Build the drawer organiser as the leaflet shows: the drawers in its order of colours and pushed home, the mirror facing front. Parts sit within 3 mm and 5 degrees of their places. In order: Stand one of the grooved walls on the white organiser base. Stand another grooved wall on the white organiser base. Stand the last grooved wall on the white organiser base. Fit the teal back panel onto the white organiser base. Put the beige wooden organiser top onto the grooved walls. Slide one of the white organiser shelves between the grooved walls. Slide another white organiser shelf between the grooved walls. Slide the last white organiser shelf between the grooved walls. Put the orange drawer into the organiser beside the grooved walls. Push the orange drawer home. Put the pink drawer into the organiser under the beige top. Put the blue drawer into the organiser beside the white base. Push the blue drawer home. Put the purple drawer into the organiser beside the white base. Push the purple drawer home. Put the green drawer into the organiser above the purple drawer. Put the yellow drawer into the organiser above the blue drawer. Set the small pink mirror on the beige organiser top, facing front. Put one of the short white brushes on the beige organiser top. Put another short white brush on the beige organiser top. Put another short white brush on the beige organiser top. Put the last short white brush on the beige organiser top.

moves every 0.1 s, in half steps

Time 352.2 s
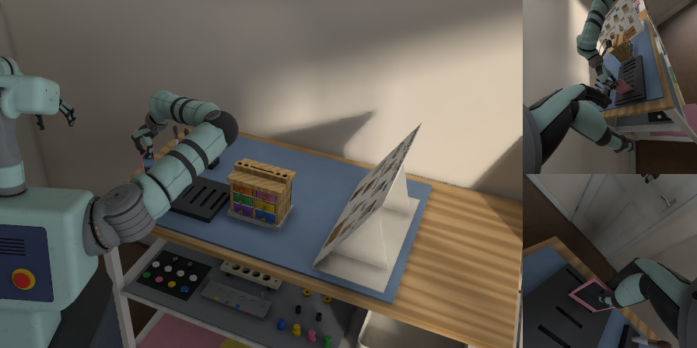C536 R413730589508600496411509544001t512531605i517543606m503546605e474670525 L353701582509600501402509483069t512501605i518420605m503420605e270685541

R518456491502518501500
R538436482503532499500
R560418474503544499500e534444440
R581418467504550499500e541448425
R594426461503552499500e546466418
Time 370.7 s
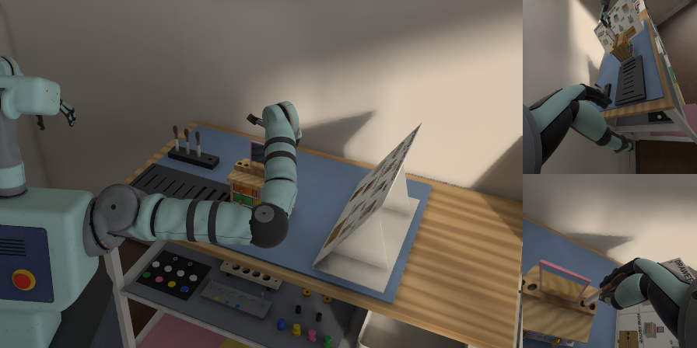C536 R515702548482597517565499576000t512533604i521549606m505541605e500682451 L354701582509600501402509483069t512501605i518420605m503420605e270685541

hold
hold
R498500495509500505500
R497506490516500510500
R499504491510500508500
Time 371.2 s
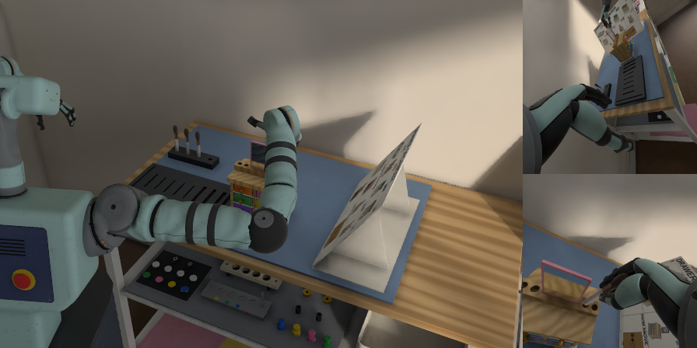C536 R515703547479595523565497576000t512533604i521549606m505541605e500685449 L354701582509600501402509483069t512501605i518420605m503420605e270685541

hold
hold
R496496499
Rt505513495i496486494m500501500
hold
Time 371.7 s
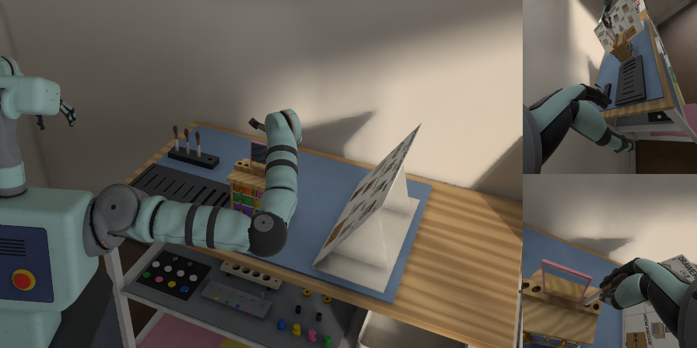C536 R515703547477594524565497576000t512533604i521549606m505541605e500686448 L353701582509600501402509483069t512501605i518420605m503420605e270685541

R498498499499502497500
R498502499
R496504499500500500500
R499502497
R499500496501500498500
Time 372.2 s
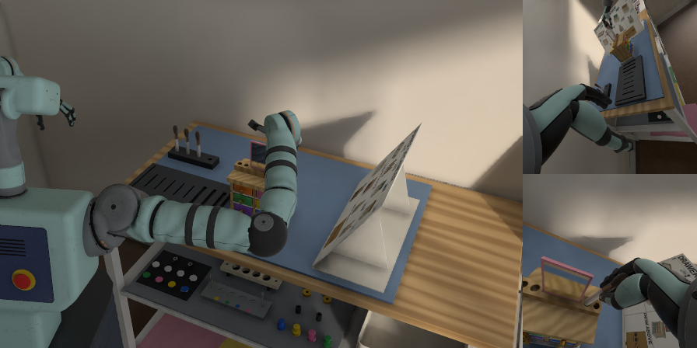C536 R515704547478595524566497575000t512533604i520549606m505541604e500686448 L354701582509600501402509483069t512501605i518420605m503420605e270685541

R494498498497500490500
R489498502493500483500
R483498507489500477500
R481500506488500475500
R484502503491500482500
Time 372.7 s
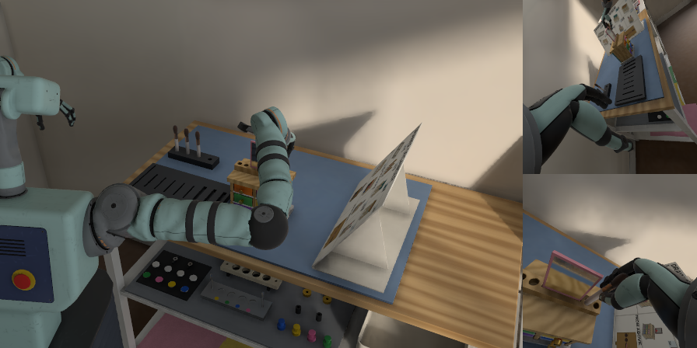C536 R513705548494599516565491576000t512533604i520549606m505541604e500682450 L353701582509600501402509483069t512501605i518420605m503420605e270685541

R489506500495500490500
R494506500
R496504499499500497500
hold
R499498497
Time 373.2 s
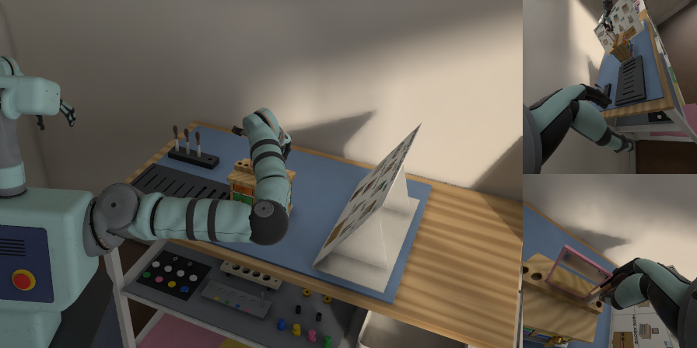C536 R511707549500599514564490576000t512533604i520549606m505541604e500680451 L353701582509600501402509483069t512501605i518420605m503420605e270685541

Rt506512496m501502501
hold
Rt504509497i498489496m500501501
Rt501503499i499496499m500501500
Rt499500500i499500500
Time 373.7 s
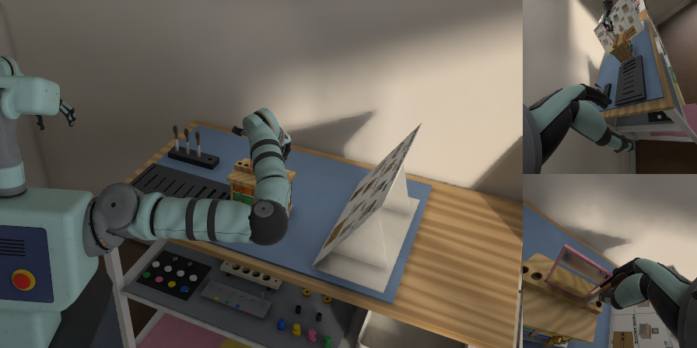C536 R512707549499599514564490576001t513533604i521550607m505541604e500681451 L353701582509600501402509483069t512501605i518420605m503420605e270685541

Rt499499500i499501500m500502500
Rt500498499i499501499m500503500
Rt500497499i500501499m500504500
Rt500494500i500504499m500509501
Rt500488501i500509499m500516501
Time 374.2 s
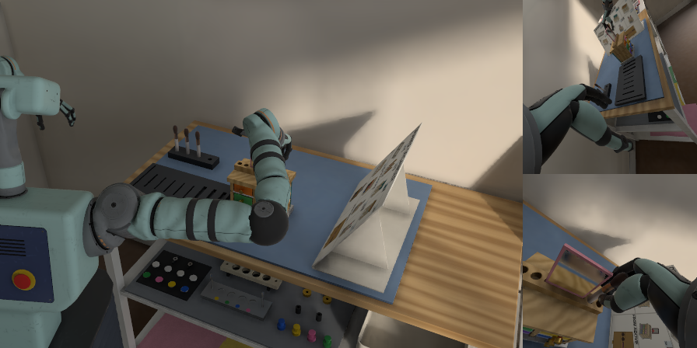C536 R512708549499599513564490576011t512528603i520554606m505548604e500681451 L354701582509600501402509483069t512501605i518420605m503420605e270685541

Rt500490501i500507499m500513501
Rt500494501i500503500
hold
hold
R496492499
R496476499
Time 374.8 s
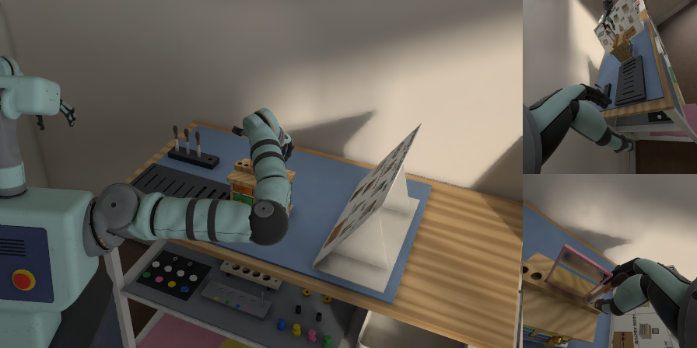C536 R511707549499599514565490576026t512520605i520559606m505559605e500680451 L354701582509600501402509483069t512501605i518420605m503420605e270685541

R499456497
R499436497
R496424501
R485442512
R471466528498502499500
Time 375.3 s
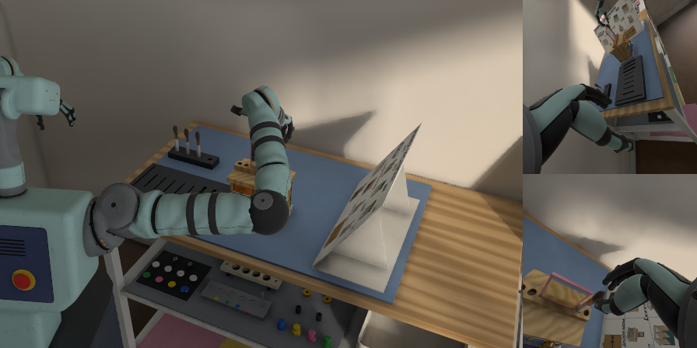C536 R510693550499599514564490576026t512520605i520559606m505559605e501676455 L353701582509600501402509483069t512501605i518420605m503420605e270685541

R452478553496506499500
R431486575496508499500
R418496588496508499500
R415506591497508501500e467436605
R415516591497510501500e456440607
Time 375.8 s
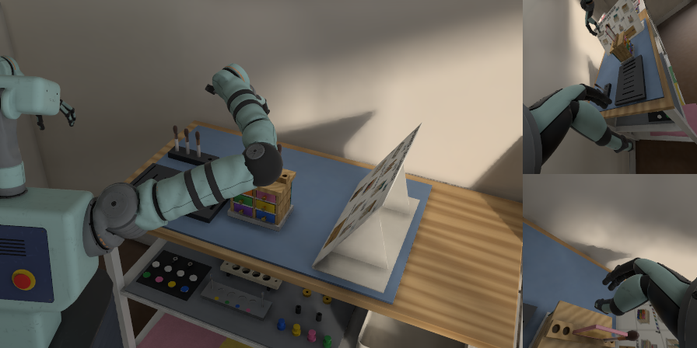C536 R492691571500600509570494572026t512520605i520559606m505559605e497660478 L353702582509600501402509483069t512501605i518420605m503420605e270685541

R416518589498510499500
R418526590498508499500
R418530590497508501500
R418536588497508501500
R421542587498508499500
